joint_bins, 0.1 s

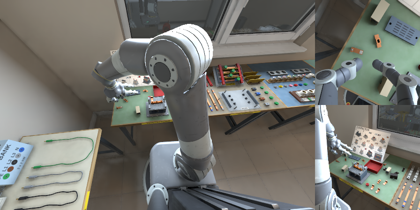R joints -34 20 15 106 -31 50 105, 478 392 121, 24 8 -97, 51 -86 6, 20, tips 0 -22 176, 30 125 157, 0 20 179, -30 124 157. Torso joints 645. Base. Head -3 56. Camera 11 152 703, 56 -3 -83, -6 -100 0

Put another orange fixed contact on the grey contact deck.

121 140 126 117 122 136 151 33 128 128 128 128 128 128 128 128 128 128 128 128 128 128 128 128 128 128
